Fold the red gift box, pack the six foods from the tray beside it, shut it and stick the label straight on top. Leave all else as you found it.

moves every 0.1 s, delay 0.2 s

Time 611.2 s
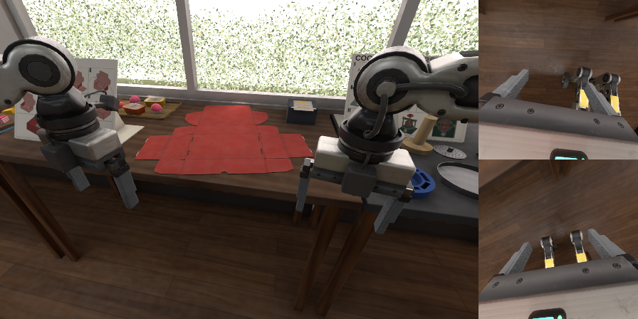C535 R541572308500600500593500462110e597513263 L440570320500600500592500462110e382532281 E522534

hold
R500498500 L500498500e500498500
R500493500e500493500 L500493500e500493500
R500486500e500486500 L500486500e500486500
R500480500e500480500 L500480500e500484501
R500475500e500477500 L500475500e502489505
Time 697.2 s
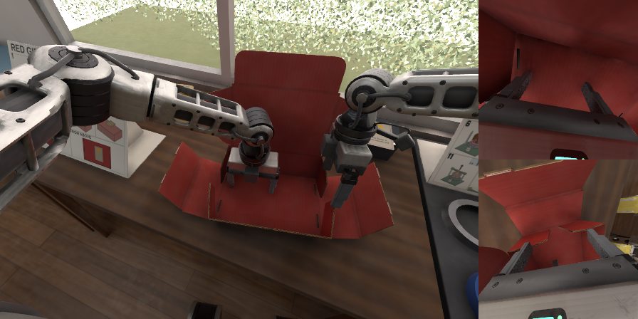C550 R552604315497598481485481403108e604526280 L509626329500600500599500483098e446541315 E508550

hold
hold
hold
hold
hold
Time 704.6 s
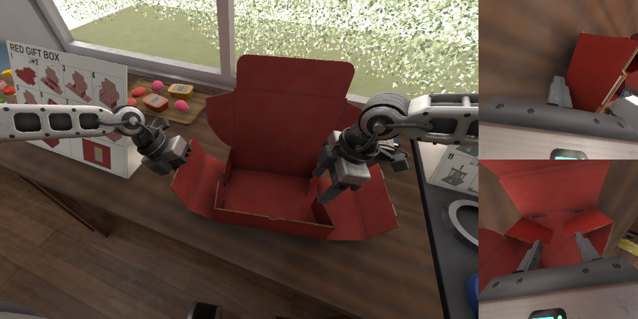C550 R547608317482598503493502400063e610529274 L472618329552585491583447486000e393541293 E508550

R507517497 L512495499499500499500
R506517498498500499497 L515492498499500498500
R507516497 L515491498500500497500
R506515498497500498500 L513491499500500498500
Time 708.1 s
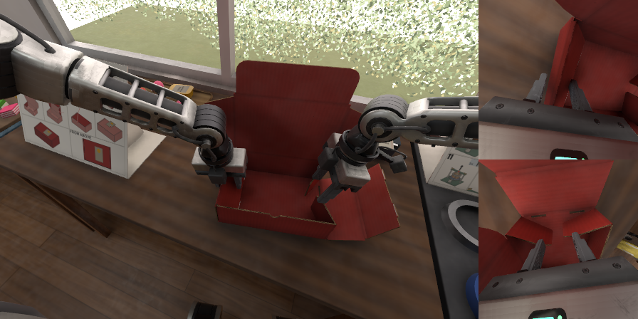C550 R548610317482598503495502400053e611530274 L494618326511599512598491484044e425528312 E508550

R502500498 L498508501513500500490
R501500499 L495508501510500499500
L494509500506500499500
L494508500
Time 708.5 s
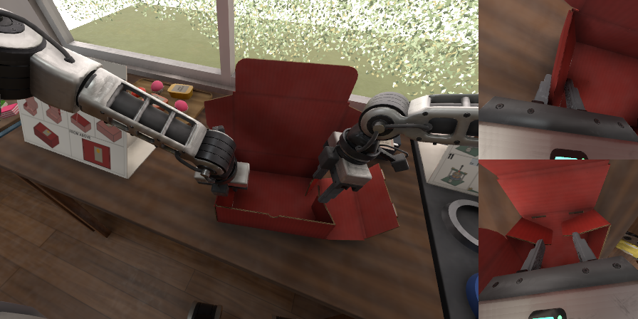C550 R548609317482598502494501400055e610529273 L493620326506594533599500483027e429529313 E508550

hold
L498503500499500501497
L498503500499500501490
hold
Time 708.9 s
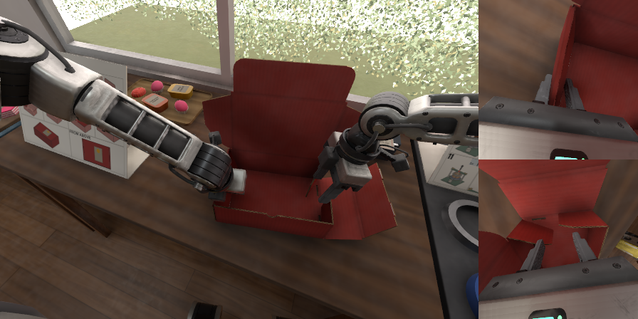C550 R548609316483598502494501400055e610529274 L492622326508592539599499483026e428531313 E508550

L500502500500500500490
R501501500 L500502500500500500490
L501501500
hold
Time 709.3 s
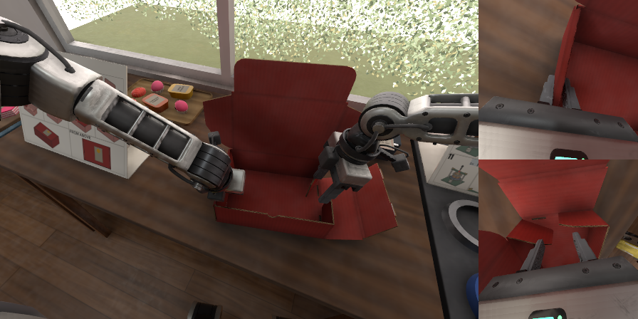C550 R548609316483599502494501400055e610529274 L491622326507592539599500483015e428531313 E508550

hold
L501505500499500500490
L501510500
R500502500 L501515500499500500497
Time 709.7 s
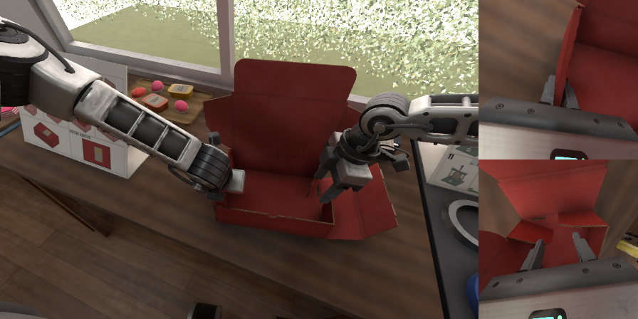C550 R548609316483599502494501400055e610529273 L491622326507592539599500483014e428531313 E508550

L501520499
L501524499
L501524499
L501523499
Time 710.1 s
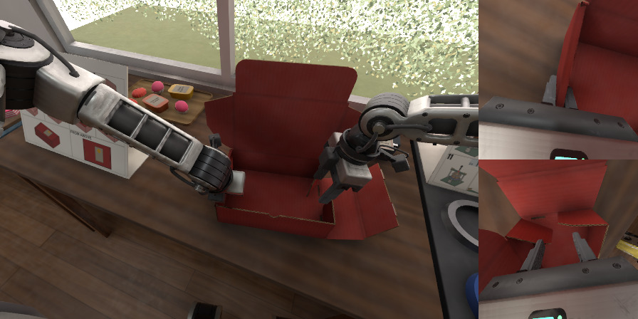C550 R548609317483599502494501400055e610529274 L491624327506592540599501483009e429533313 E508550

L501522499499500499507
L501520500501500498506
hold
hold
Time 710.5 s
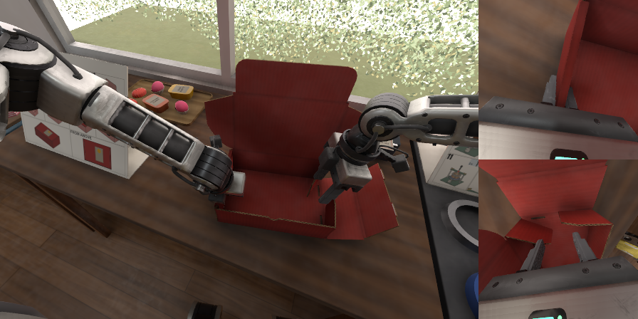C550 R548609317483599502494501400055e610529274 L491626327506593537599501483010e429533314 E508550

hold
hold
R508489501500502498497
R516478499501502496480
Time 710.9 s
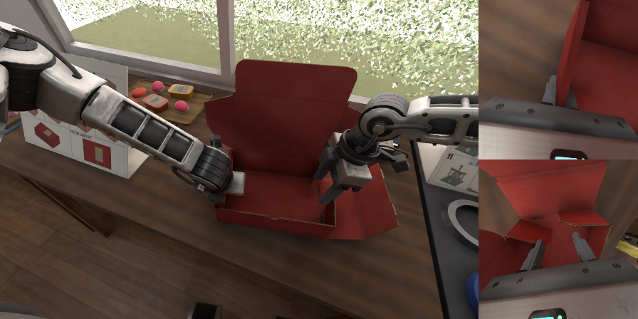C550 R548609317483599502494501400055e610529274 L491625327506593537599500483010e429533314 E508550

R521476499502495497500
R524481498502487499483
R525483498502483500500
R525484497502482501482
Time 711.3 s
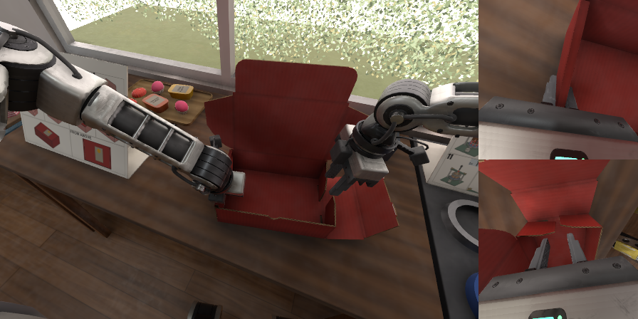C550 R554601316487599504495503400035e614526270 L491625327506593537599500483010e429533314 E508550

R526487497502482501500
R527490498502483500500 L501519501502500499500
R527494498503483501500e511499478
R527498498504483503500e511501476
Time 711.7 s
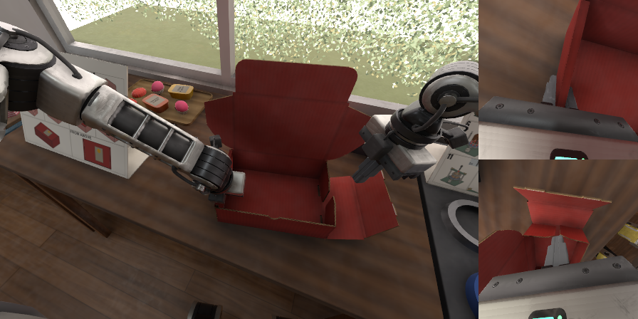C550 R565594314485599504521507403000e620524260 L491625326506593537599500483010e429533314 E508550

R527502498504484505500
R528504497504484505500
R528506497504484504500
R528507497505484504500
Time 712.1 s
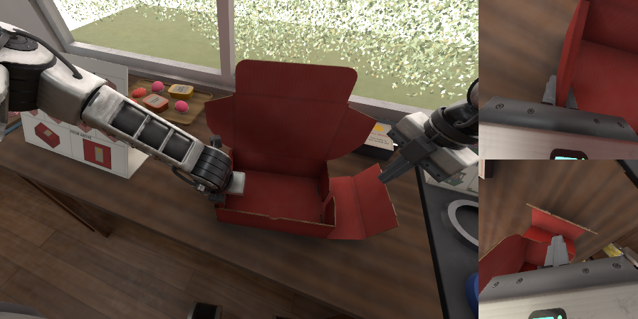C550 R576592312480598506544514411000e625525249 L491626327506593537599500483010e429533314 E508550

R525510498505483505500
R521513498505483505500
R515517499505484504500
R511521500506485504500
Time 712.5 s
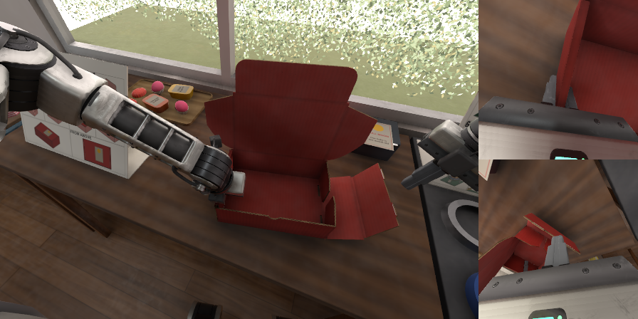C550 R588595310471596507563524426000e628529240 L491626327506593537599500483010e429533314 E508550

R505526502506484504500
R500529502507484504500
R497531502507485505500
R495532502507485505500
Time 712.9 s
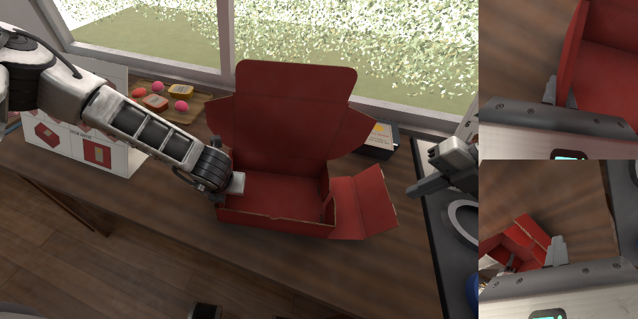C550 R593604309464593508576534445000e628532238 L491626326506593537599500483010e429533314 E508550

R487530504506487503500
R479526505506489502500e496506514
R476523505505490501500
R476521505505491501500
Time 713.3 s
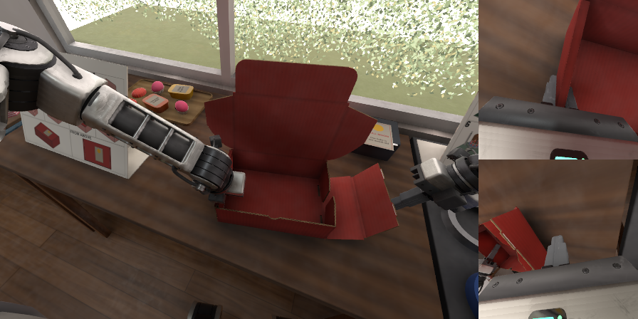C550 R590617310456589508583544467000e627536242 L491626326506593537599500483010e429533314 E508550

R474513505503494502500
R473501506501498503500
R476488506500500504500
R479480505501500505500
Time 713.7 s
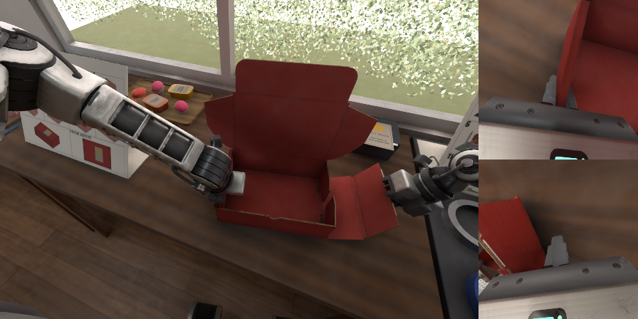C550 R579624311453588509586548481000e625539248 L491625326506593537599500483010e429533314 E508550

R475476506501500506500 L500519501
R474480506500500506500
R479489505500500504500
R487496504500500504516
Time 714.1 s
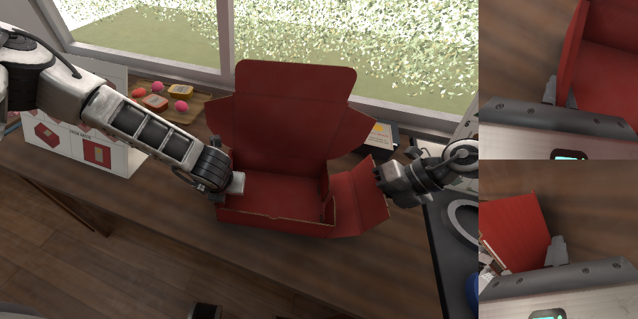C550 R570616313447584510582554482000e625538249 L491625327506593537599500483010e429533314 E508550

R493494503501500507500
R496488502502500509528
R493485503502500508500 L501519501
R485487504502499505506
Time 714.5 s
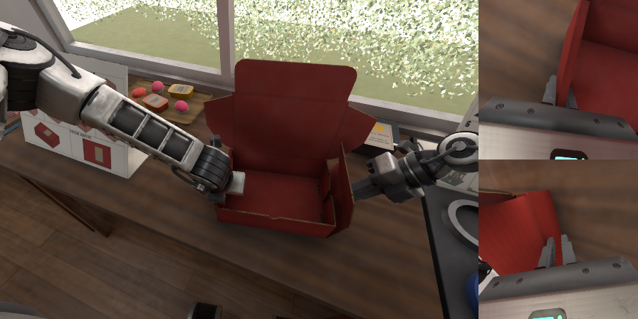C550 R563612314441580510578560483015e625538250 L491625326507593536599500483009e428533313 E508550

R481494504500498497500e496491513
R480501504499498488507e492486523
R483507504498499483500e489488527 Le504513500
R487513504497500482508e486490529
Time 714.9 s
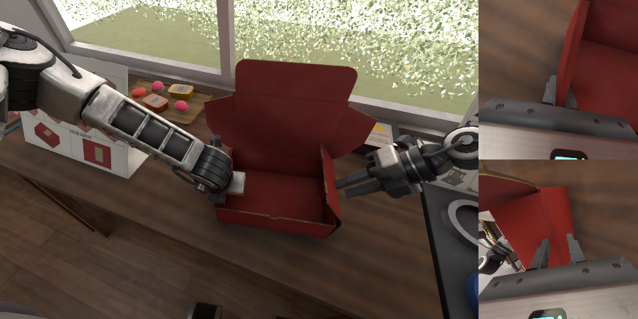C550 R558606315437577511575564486033e624537250 L491625326506593537599501483009e429533314 E508550

R491518503496500482500e483491531
R494520502497500482500e481493531
R497517502499500485500e485494523
R500512502500501488500e487495517
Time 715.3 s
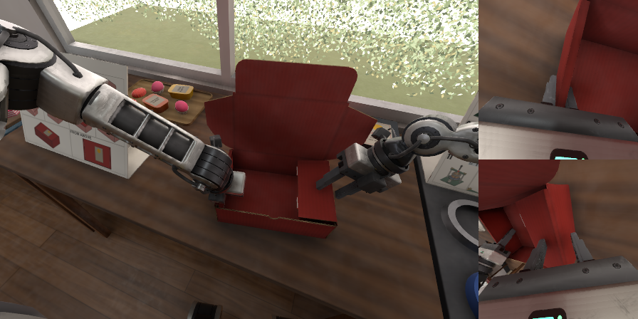C550 R552610316458591508589542485048e619532263 L491625326506593537599501483010e429533314 E508550

R501509502501501490500
R502510501501501490496
R503511500502501489497
R503509501503501489495
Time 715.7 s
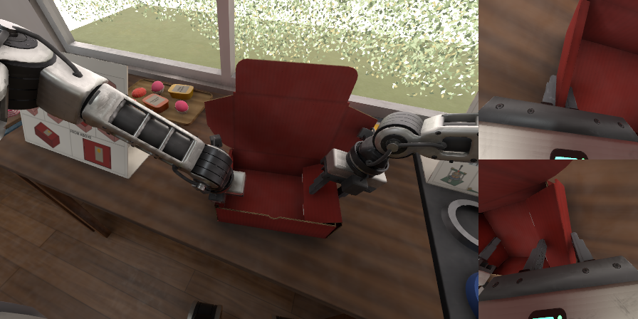C550 R551614317476597509595525484048e613529271 L491625327506593536599500483010e430533314 E508550

R503507501504501490500
R502507501505501491500
R502508500508500490500
R502509500511500489491
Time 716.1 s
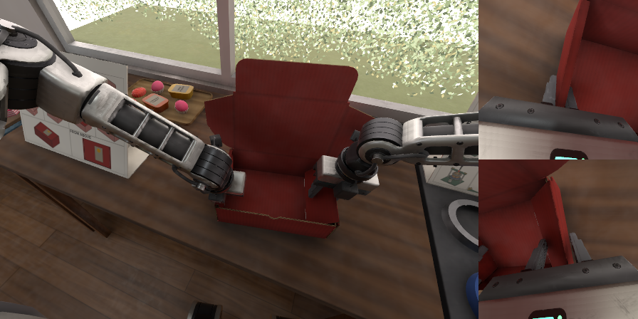C550 R551617316491599514598511483044e609528275 L491625326506593536599500483010e429533314 E508550

R502509501513501492500
R503509501513501496490
R505509501509500498500
R506509501505500499490
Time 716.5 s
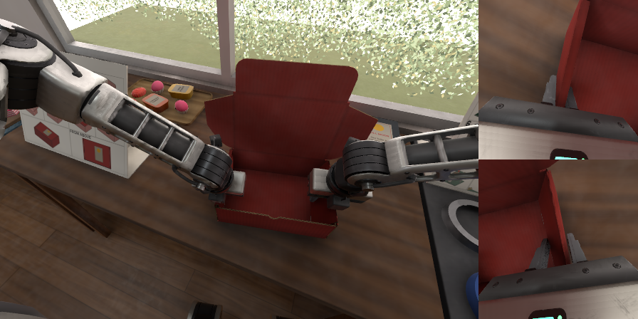C550 R552620316505595530599501483035e607529278 L491625326506593536599500483010e429533314 E508550

R505508501502500499500 L500519501
R502506501500500500494
hold
hold
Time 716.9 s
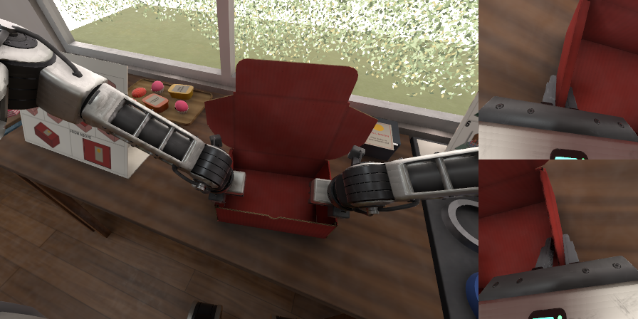C550 R553621316506591540599501483019e608532277 L491625327506593536599500483010e429533314 E508550

hold
R501505502499499500492
hold
R500503502
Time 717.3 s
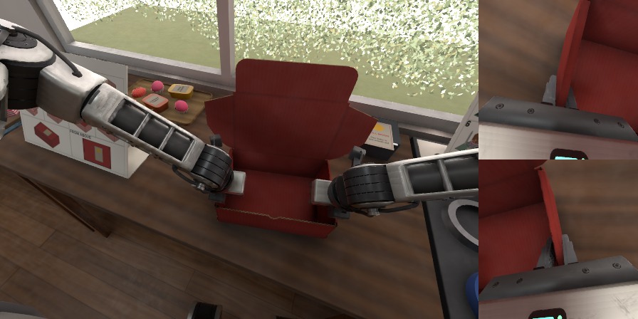C550 R553621316506591540599501483016e608532277 L491625326506593536599500483010e429533314 E508550

Re503505497
R500503502499500500496
R500505502e503508497
R500510502
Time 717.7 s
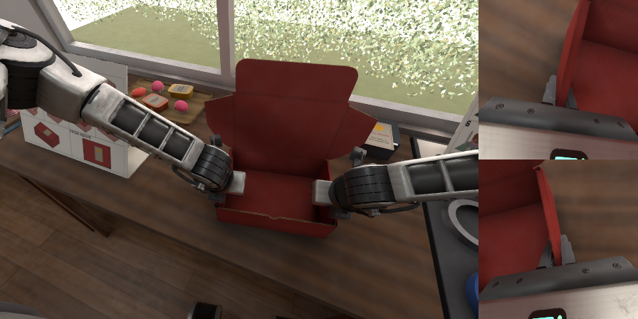C550 R554622316506591540599500483011e609533276 L491625326506593536599500483010e429533314 E508550

R499515502
R499519501
R499521501
R499523501
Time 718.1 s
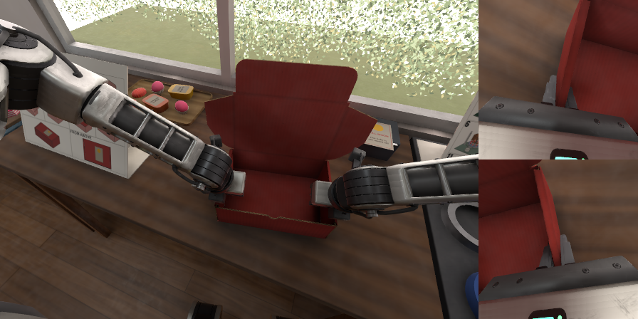C550 R554623316507591541598500483010e609536276 L491625327506593536599500483010e429533314 E508550

R499524501
hold
hold
hold
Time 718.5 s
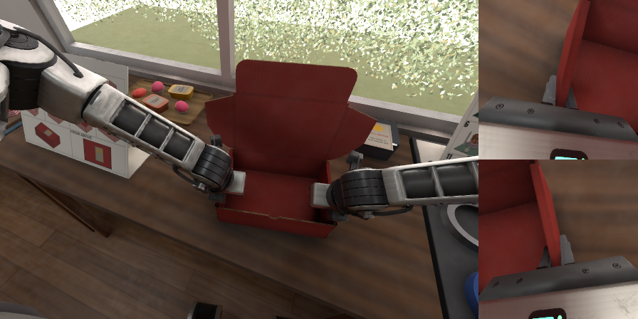C550 R554625316507592539598500482010e609537276 L491626327506593536599500483010e430533314 E508550

R499520502
hold
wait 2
R499510502 L500509501
R500502502 L501501501
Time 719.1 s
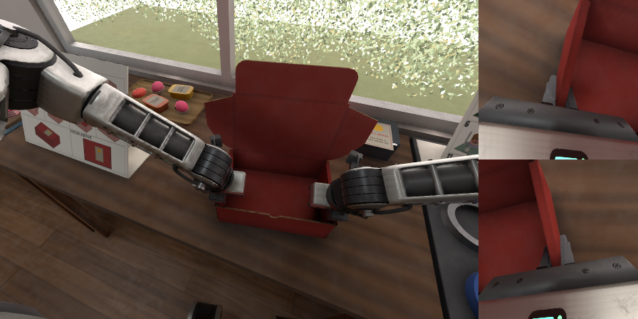C550 R554625316507592538598500482009e609537276 L491625327506593536599500483010e430533314 E508550

R507500502 L508498500
R516499501 L517498499
R523500497 L525500497
R526501496 L529501496
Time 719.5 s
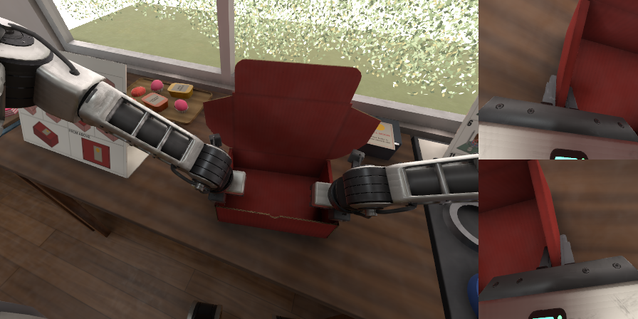C550 R555624315507592538599500483009e610536274 L492624326506593537599500483010e430532313 E508550

R529501496e521503471 L531501496
R531502495 L533501496500501499500
R532502495500501500500e519503468 L534501495
R532502495e517502468 L534501495
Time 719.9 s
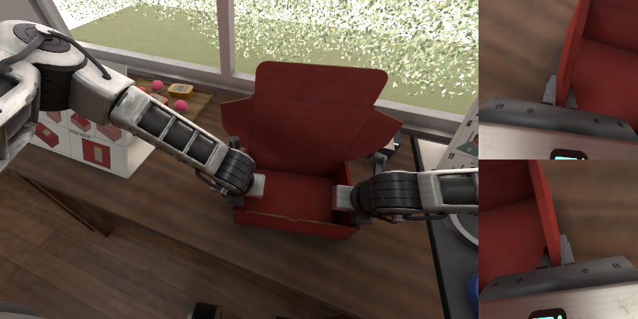C550 R566624313506592539599500483009e617535264 L503624324506592538599500483009e440535314 E508550

R531502496 L533501495
R528502496 L530501495
R525502496 L527501496
R521502497e506504480 L523501497
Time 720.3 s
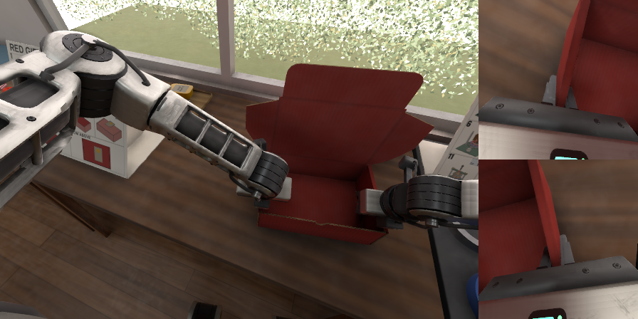C550 R580624311507592538598500482009e624536251 L517624322506592538598500482009e452537314 E508550

R512501499e504505486 L514501498
R504501500 L506501499
hold
hold
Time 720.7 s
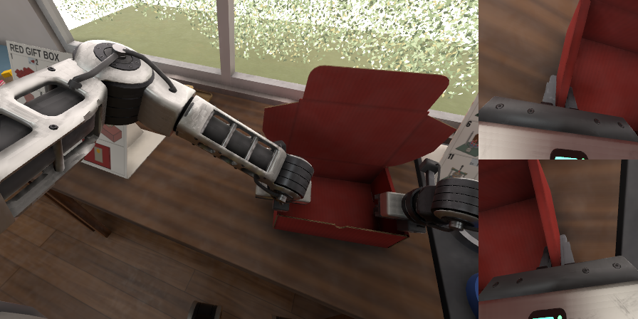C550 R588624309507592538598500482009e627536243 L525625321507592538598500482009e460539313 E508550

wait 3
L501500500
R500500501501500500517 L501499500501501499517
R500499501 L501498501
R499495500500500501510 L499495500500500500507
R499480497497500501500 L498478496497499501500
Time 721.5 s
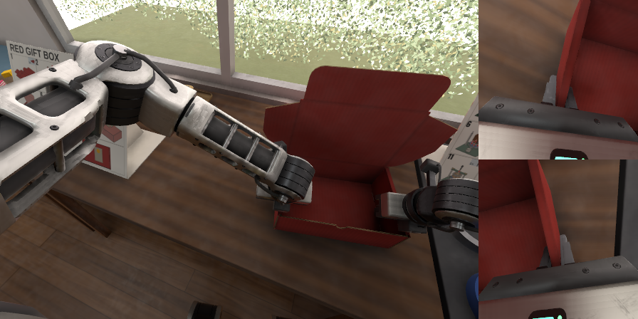C550 R588624309507592539598500482017e627536243 L526624320507592538598500482021e460539313 E508550

R499465493494500501500 L496461492493500501500
R496458491492500501500 L492456491492500501500
R492459491492500502500 L485461492492500502500
R482465493492499502500 L471473496494500502500
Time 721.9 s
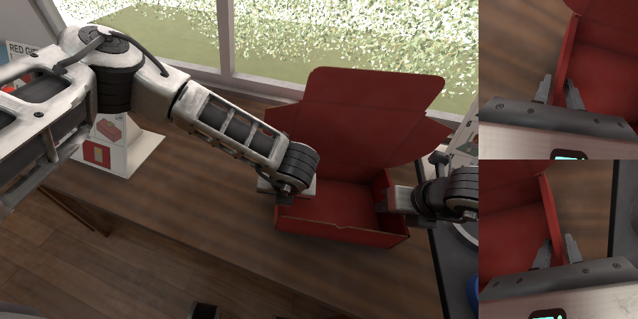C550 R588616307506594535598500482027e628534239 L525615319507594534598499482028e457533314 E508550

R472471495493499501503 L457485501497500501503
R464474497493498500500 L449492504498499500500e449488497
R465476498493498501500 L448493504497499500500e449487492
R478486498495499501500e493489519 L449493503497499501500e449490489
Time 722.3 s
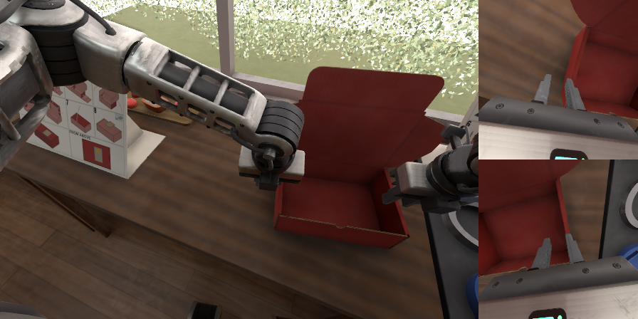C550 R580600304503597524599501483030e627529241 L513602317505596526598500482031e443525314 E508550

R493496499 L449493503
L449492504498499501500
L448493503497499501500
R500500500 L447493503497499501500
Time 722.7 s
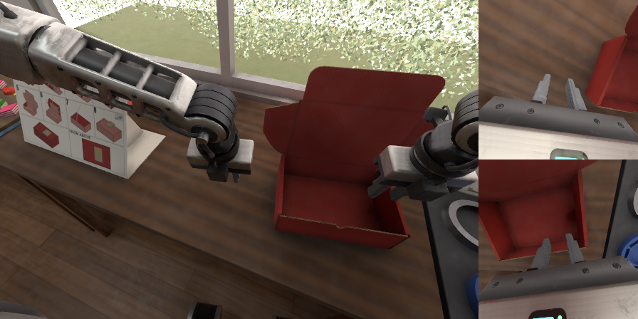C550 R571594303503598517599500485030e625525249 L491599319505597523599499483031e421521310 E508550

L449493503498499501500
L455493503498499501500
L462494503e471501472
L472497502e481500479
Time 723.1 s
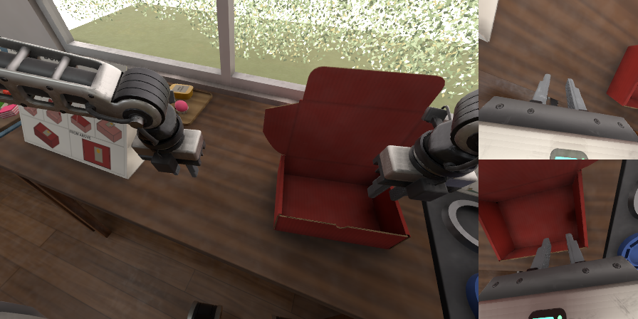C550 R571594303502598517599500485030e625525249 L468596320504598519599499484031e398520297 E508550

L482498501499500501500
L492499501
hold
L500500500
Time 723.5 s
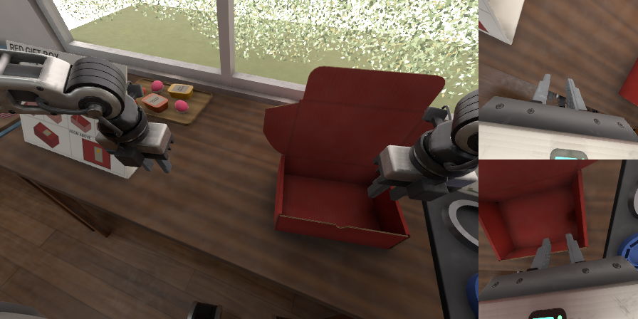C550 R571594303502598517599500485030e625525249 L456594321503598517599499485031e388520287 E508550

L499500500
hold
L500500500
L501500500
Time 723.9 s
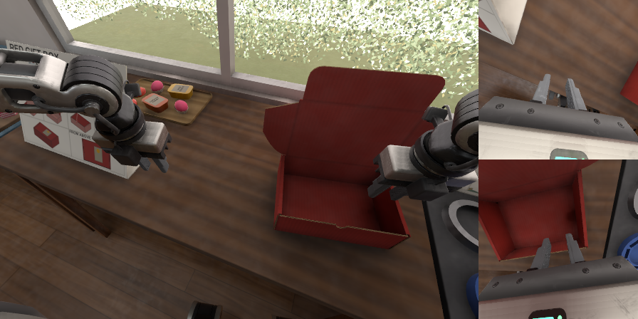C550 R571594303502598517599500485030e625525249 L455594321503599517599500485031e388521287 E508550

hold
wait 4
R500500498 L499500500
hold
R500499499
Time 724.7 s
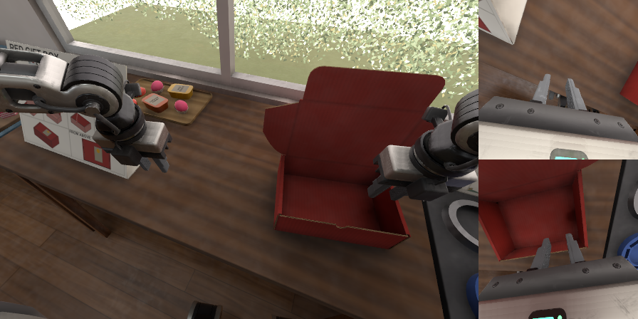C550 R571594303502598517599500485030e625525249 L455594321503598517599500485031e388520287 E508550

hold
hold
R499500500 L499500499
B499500496
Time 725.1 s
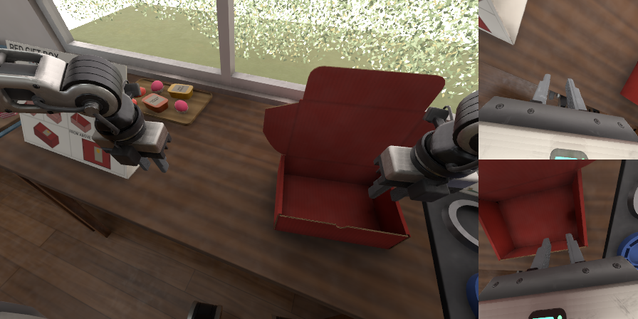C550 R571593303502598517599500485030e625525249 L455594321503599517599500485031e388521287 E508550

L500500500 B499500487
B498500474
R501501500 B497500462
L501500500 B496500451
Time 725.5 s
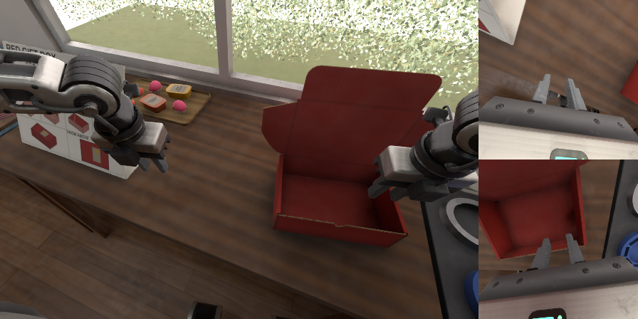C550 R571593303502598517599500485030e625525249 L455594321503598517599500485031e388521287 E508550

R501500499 B496500442
B496500434
B495500429
L501500500 B494501425
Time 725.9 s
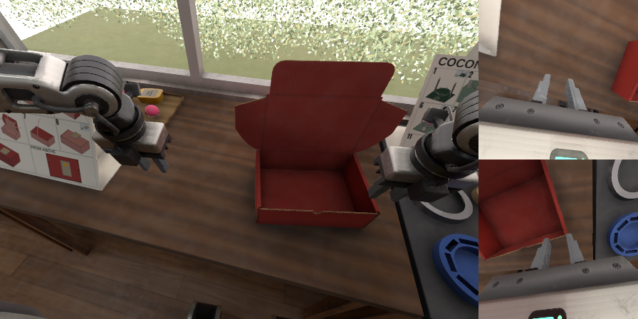C550 R571593303502598517599500485030e625525249 L455594321503599517599500485031e388521287 E508550

B494501424
B495500425
B495500428
B495500433
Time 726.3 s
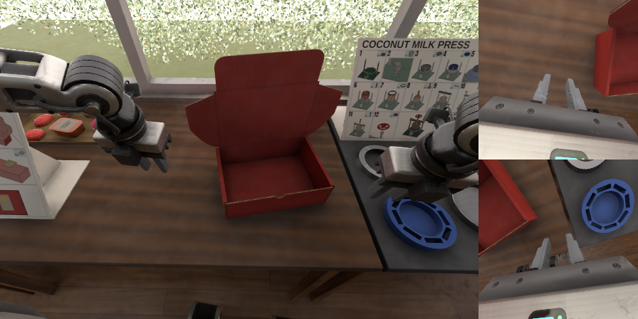C550 R571593303502598518599500485030e625525249 L455594321503599517599500485031e388520287 E508550

L499500500 B496500441
B497500451
B497500461
B498500473
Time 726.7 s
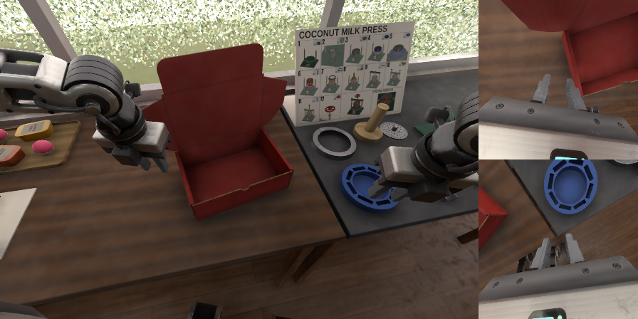C550 R571593303502598518599500485030e625525249 L455594321503599517599500485031e388521287 E508550

R499500500 L499500499 B499500485
R499500501
L499500500
hold
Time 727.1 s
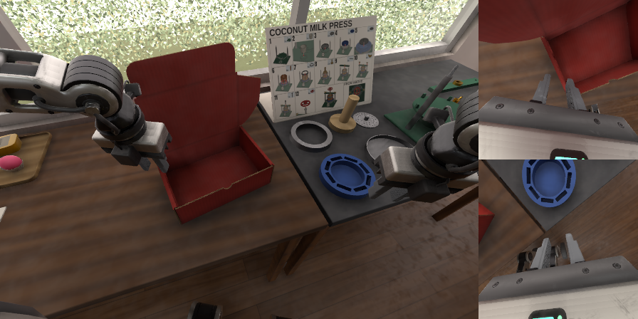C550 R571593303502598518599500485030e625525249 L455594321503599517599500485031e388521287 E508550

hold
hold
E508498
E532491
E564482
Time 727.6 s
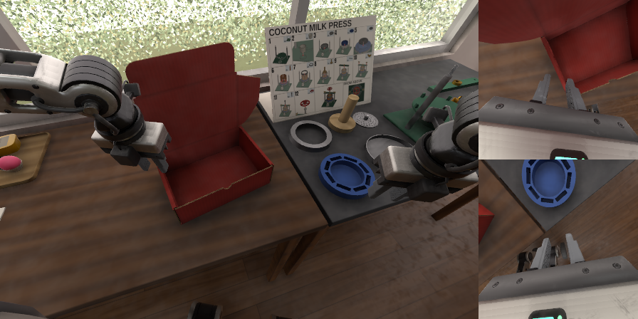C550 R571593303502598517599500485030e625525249 L455594321503599517599500485031e388521287 E508550

E592474
E605471
E597473
E570481
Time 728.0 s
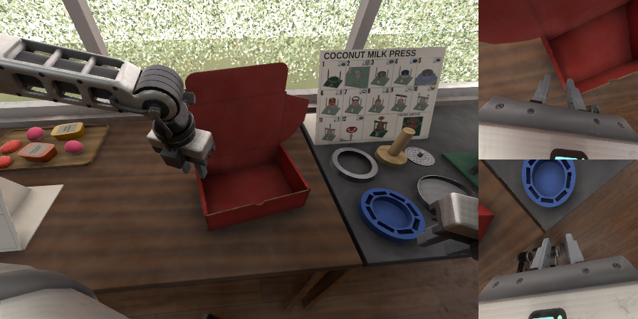C545 R588595280507598516591500458030e625527214 L481595329507598516591500459031e408522314 E524545

hold
hold
hold
hold
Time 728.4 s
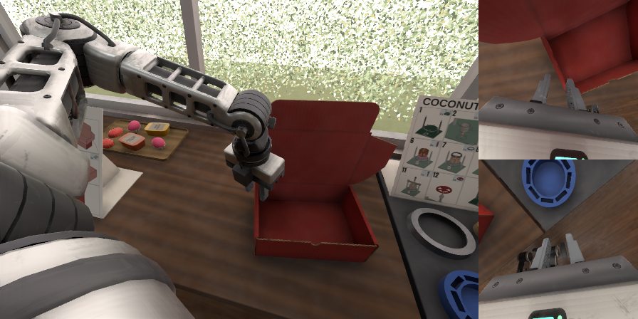C541 R599597252511598513575500434030e616528177 L511597329511598513575500434031e437524336 E541540

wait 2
L497500502
L483501514501498501500
L468501527503495502500
L460501533504494502500
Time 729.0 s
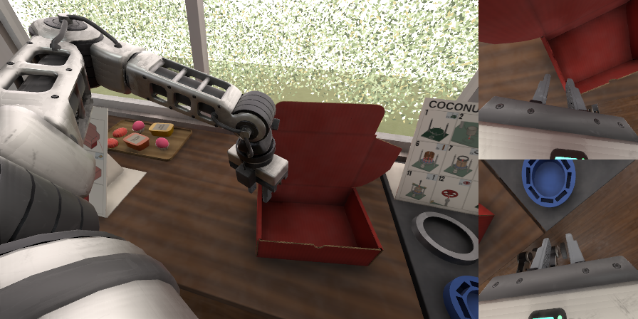C541 R599597251512598513574500433030e615528176 L512597329512599513574500433031e437524337 E542540

L460502534504494502497
L460503534504494502500
L461503535504494502500
L462504536504494502500
